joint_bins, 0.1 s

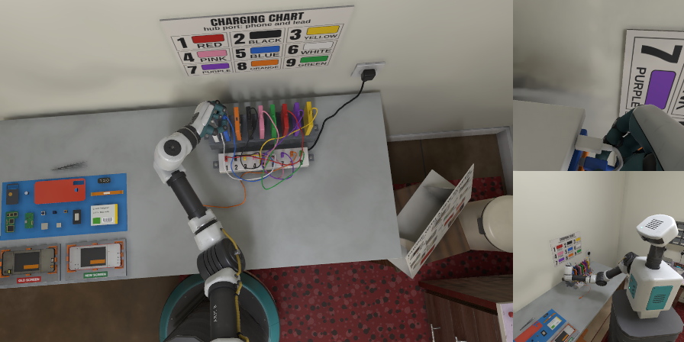R joints 31 24 59 -44 -75 20, 476 -603 1002, -46 -66 -59, 76 -63 12, 1, tips 16 35 106, 18 56 108, 7 45 63, -10 43 56, -22 42 51. Torso joints 430. Base. Camera 166 -430 2091, 13 -11 -99, -70 -71 -1

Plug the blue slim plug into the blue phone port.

127 128 129 129 129 127 0 128 129 127 128 127 127 128 128 128 128 128 128 128 128 128 128 128 128 128
